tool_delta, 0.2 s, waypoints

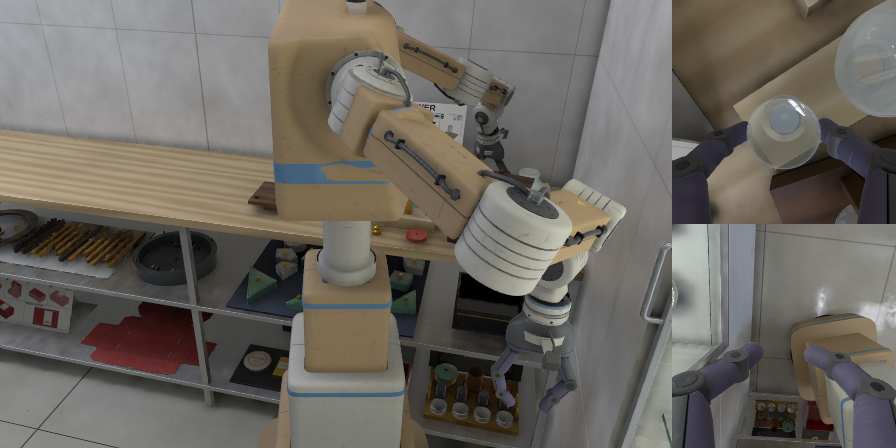R 283 660 634, -4 99 -11, -98 -2 20, 33, tips 0 -25 146, 0 25 146. L 449 747 1569, 18 97 18, 71 0 -70, 49, tips 0 33 146, 0 -33 146. Base. Camera 838, 0 49 87, 100 0 0

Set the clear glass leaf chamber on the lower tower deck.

R500500500500500500499t500499500i500500500 L501500494500500500485t500484496i500524494 B500500500
